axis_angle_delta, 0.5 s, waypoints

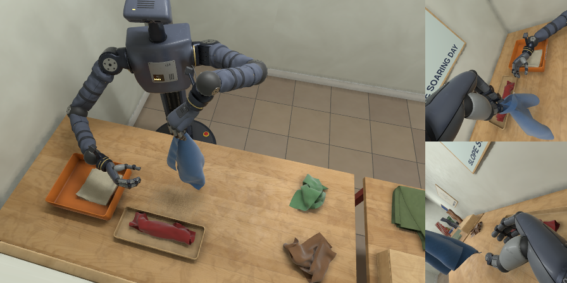R 572 -142 186, 0 99 -12, 100 0 0, 33, tips 15 23 124, 21 70 125, 4 70 125, -12 71 122, -27 73 109. L 560 73 453, -1 -1 -100, -36 93 -1, 0, tips 13 -39 125, 21 -50 125, 5 -46 124, -12 -46 122, -28 -49 110. Base. Camera 1097 132 1219, -53 5 -85, 11 99 -1

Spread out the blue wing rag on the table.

right position: -0.6 0.0 0.4; rotation: -0.03 -0.98 -0.18 0.4; gripper: 3.3; thumb: 0.0 0.0 0.0; index: 0.0 0.0 0.0; middle: 0.0 0.0 0.0; ring: 0.0 0.0 0.0; little: 0.0 0.0 0.0
left position: -0.8 0.0 0.4; rotation: 0.45 -0.84 -0.31 0.8; thumb: 0.3 -1.8 -0.6; index: -0.1 1.1 -0.4; middle: 0.0 0.2 -0.1; ring: 0.0 0.0 0.0; little: 0.0 -0.1 0.0
base: -9.6 0.0 0.1
